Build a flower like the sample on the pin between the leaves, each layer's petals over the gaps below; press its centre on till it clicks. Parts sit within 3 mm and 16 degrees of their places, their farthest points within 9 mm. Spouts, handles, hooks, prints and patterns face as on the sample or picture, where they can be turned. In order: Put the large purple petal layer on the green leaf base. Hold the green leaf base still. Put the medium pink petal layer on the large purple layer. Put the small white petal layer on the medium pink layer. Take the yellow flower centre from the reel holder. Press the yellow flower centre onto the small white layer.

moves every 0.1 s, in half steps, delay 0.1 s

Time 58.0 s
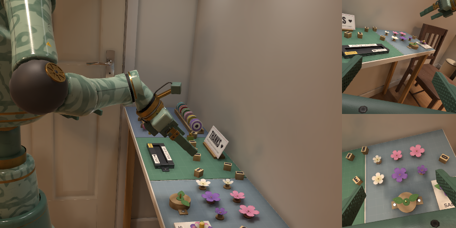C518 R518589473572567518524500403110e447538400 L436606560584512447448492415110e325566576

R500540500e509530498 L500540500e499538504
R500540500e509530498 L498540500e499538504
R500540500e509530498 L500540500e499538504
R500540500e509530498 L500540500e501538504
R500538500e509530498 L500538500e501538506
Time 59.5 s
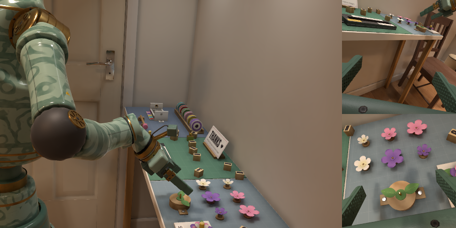C518 R518616473572567518524500403110e456558398 L436633560584512447448492415110e325594581

hold
hold
R504502501500502500461
R508502502500508500500
R518506504500518500500
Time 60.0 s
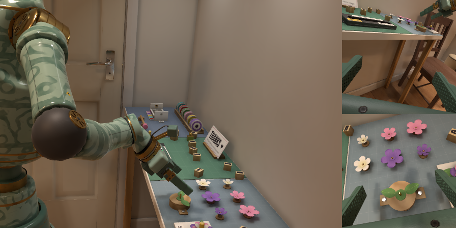C518 R519616473572567517523500403092e456558398 L436633560584512447448492415110e325594581

R527510507500526500500
R535512508500534500500
R536512511500538500500
R536510511502538500500
R536512511502538500500
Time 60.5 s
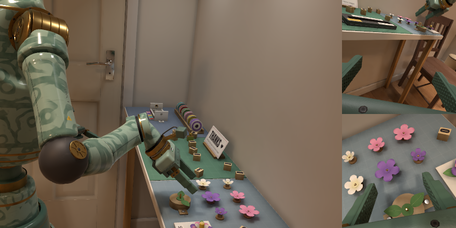C518 R527619476574567497495500400071e454576410 L436633560584512447448492415110e325594581

R536512511500540500500
R534512512500540500500
R534512512500538500500
R535512510500538500500
R533514510500536500500
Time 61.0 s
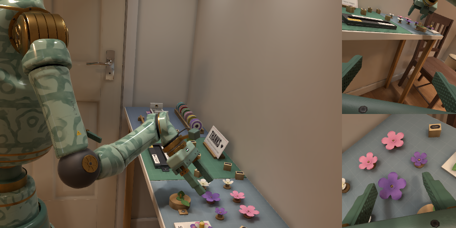C518 R537622478568568471461501408071e456592434 L436633560584512448448492415110e325594581

R526516510500532500500
R519522507500522500500
R510528502500512500500
R504530501500506500500
R500526500
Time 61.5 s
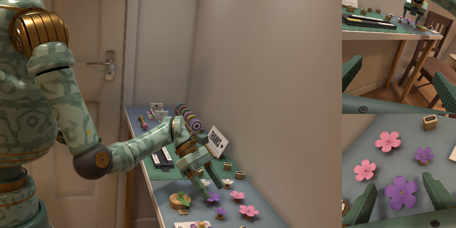C518 R542628480560568457442500419071e460595450 L436633560584512447448492415110e325594581

R500516500
hold
hold
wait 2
R502498499
hold
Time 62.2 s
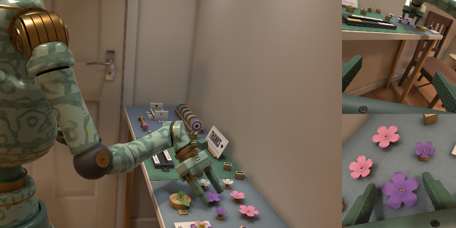C518 R543631480560568457442500419071e460595451 L436633560584512447448492415110e325594581

R502496499
R502496499500500500483
hold
hold
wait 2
R498496500
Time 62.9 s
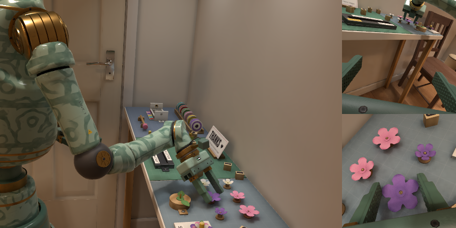C518 R543630480560568457442500419056e461595451 L436633560584512447448492415110e325594581

R498490500
R500480500
R498472500500498500500
R492472498500492500500
R484480496500484500500
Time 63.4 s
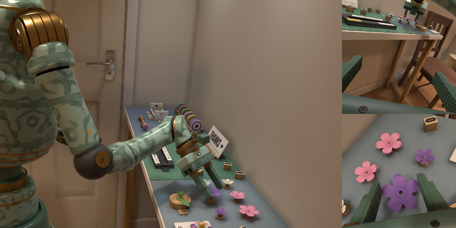C518 R543626480560568458443500418056e460595451 L436633560584512447448492415110e325594581

R479490493500474500500
R473496492500466500500
R467498492500462500500
R465498494500462500500
R465500494500462500500
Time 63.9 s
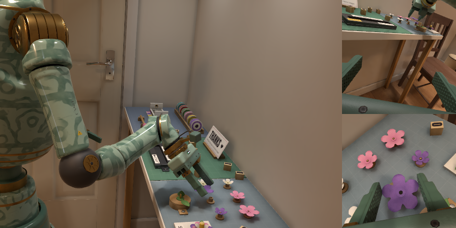C518 R536624478569568476467500405056e456592435 L436633560584512447448492415110e325594581

R465500492500460500500
R465500492500460500500
R465498494500462500500
R465498494500462500500
R465500494500464500500
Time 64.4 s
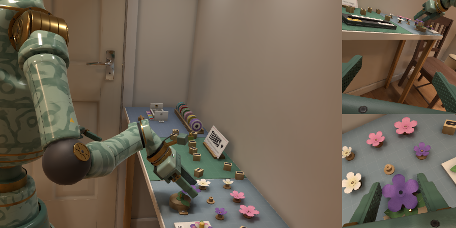C518 R526624477574568502502500400056e455578413 L436633560584512447448492415110e325594581

R472500495500470500500
R480500497500478500500
R488498499500488500500
hold
hold
